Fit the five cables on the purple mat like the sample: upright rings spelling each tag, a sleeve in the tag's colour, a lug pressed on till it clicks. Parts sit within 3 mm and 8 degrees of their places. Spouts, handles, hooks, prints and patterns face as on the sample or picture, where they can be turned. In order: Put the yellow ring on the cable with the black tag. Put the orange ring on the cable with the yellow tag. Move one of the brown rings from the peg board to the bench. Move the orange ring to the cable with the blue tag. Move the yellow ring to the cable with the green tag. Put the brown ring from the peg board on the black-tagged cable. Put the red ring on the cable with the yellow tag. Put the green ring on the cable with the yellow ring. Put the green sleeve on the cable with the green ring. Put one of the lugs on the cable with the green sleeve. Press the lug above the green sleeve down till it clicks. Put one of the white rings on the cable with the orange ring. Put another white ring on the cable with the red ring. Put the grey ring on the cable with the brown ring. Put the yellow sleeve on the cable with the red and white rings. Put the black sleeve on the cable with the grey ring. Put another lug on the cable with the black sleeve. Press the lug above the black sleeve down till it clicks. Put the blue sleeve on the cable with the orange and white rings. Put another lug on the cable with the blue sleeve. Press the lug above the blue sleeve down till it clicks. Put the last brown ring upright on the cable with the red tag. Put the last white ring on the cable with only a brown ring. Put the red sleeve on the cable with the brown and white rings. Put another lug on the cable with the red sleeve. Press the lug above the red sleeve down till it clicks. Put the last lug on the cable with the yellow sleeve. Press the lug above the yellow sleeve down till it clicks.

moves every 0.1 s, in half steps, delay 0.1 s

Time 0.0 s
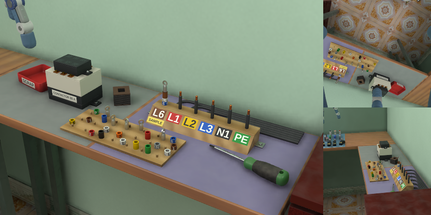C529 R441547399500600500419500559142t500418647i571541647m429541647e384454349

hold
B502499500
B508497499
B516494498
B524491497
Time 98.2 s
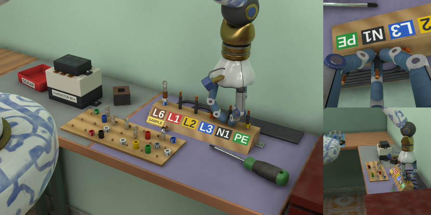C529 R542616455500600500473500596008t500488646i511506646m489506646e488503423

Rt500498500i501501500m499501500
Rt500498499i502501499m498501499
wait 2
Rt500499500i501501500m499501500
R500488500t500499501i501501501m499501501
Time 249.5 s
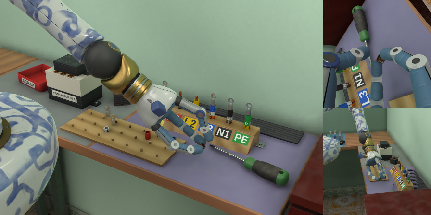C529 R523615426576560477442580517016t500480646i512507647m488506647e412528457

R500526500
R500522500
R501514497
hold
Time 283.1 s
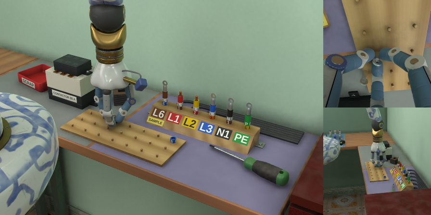C529 R476622463500600500406500465008t500488647i510506647m490506647e470487428

Rt500500499
R500498500
R500496500i498499498m502499498
R500492500
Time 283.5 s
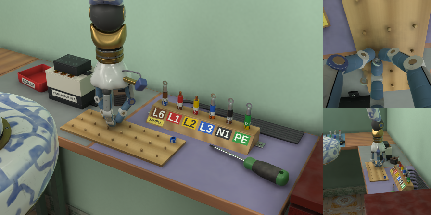C529 R476622463500600500406500465007t500488647i509505647m490506647e470487428

R502486499t500502499
R510474501500506500500
R521464503500514500500i499499499
R530460507500524500500
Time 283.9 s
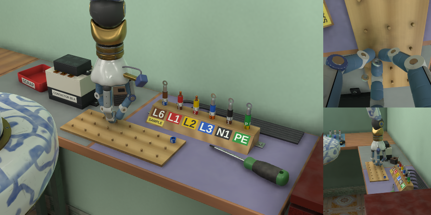C529 R477619463500600500406500466007t500488647i510506647m490506647e470485426

R536464508500532500500
R541466509500536500500
R546468509500538500500
R546470509498538501500
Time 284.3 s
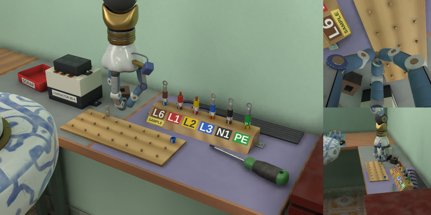C529 R484612465500600500401500486007t500488647i510505647m490506647e471482421

R546472509500538500500
R547474510500538500500
R549474509500538500500
R549476509500538500500
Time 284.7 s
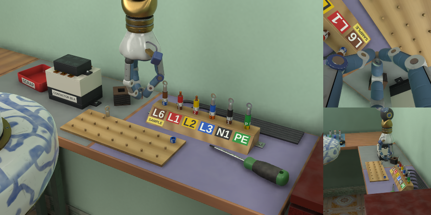C529 R493606467500600500401500514007t500488647i510505647m490506647e472481419

R549478509499538498500
R550480511499538498500
R552484512500538500500
R551490510500536500500
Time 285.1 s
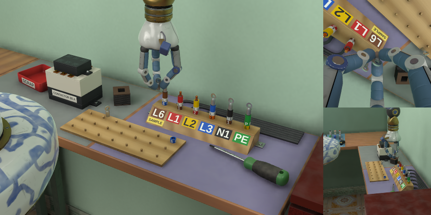C529 R503601469500600500408500540007t500488647i510505647m490506647e474482419

R550496508500534500500
R540510507500526500500
R529522505502518499500
R514518503
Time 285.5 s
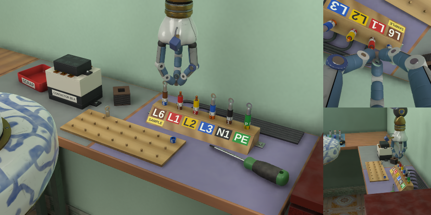C529 R513600471499600500421500561007t500488647i510505647m490506647e477486421

R506506501
R500500500499500498500
hold
hold
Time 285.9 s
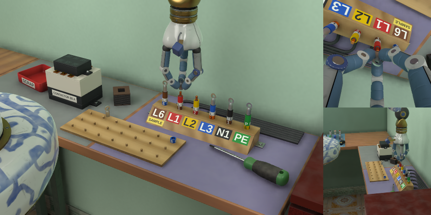C529 R515603472500600500423500564007t500488647i510505647m490506647e478488422

R500502500500502500500
R499506498500504500500
R499508498
R499510498
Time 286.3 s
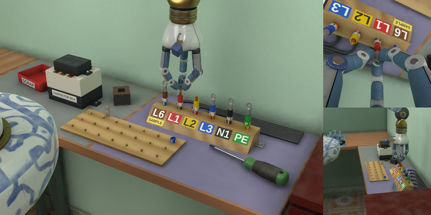C529 R515603472500600500424500565007t500488647i510505647m490506647e478489422

R499512498
R500514500
R500510500
hold
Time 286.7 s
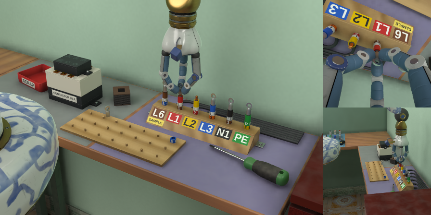C529 R515606471500600500424500565007t500488647i510505647m490506647e478490423

hold
hold
Rt500501500m501500500
Rt500501500i499500500m501500500
